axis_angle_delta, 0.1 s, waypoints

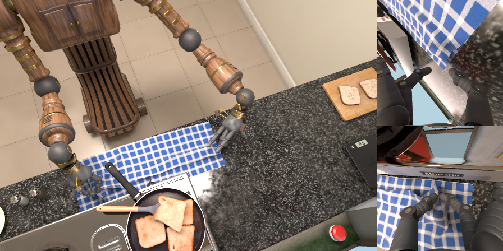R 697 -151 67, 54 17 -82, 17 -98 -9, 1, tips 0 -13 145, 23 100 131, 0 5 147, -23 96 135. L 698 422 58, 51 -52 -69, -18 72 -67, 35, tips 0 27 145, 23 -103 129, 0 -26 147, -23 -103 129. Camera 976 55 1257, -32 20 -93, 37 93 7

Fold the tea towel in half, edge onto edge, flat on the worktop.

right position: 0.1 0.1 -0.1; rotation: 0.41 -0.45 0.79 0.8; gripper: 0.0; thumb: 0.0 0.1 0.0; index: 0.0 -0.1 0.1; middle: 0.0 -0.1 -0.1; ring: 0.0 0.4 -0.4
left position: 0.1 0.0 -0.1; rotation: 0.14 -0.55 -0.82 4.0; gripper: 3.5; thumb: 0.0 -0.1 0.0; index: 0.0 0.0 0.0; middle: 0.0 0.0 0.1; ring: 0.0 0.1 0.1
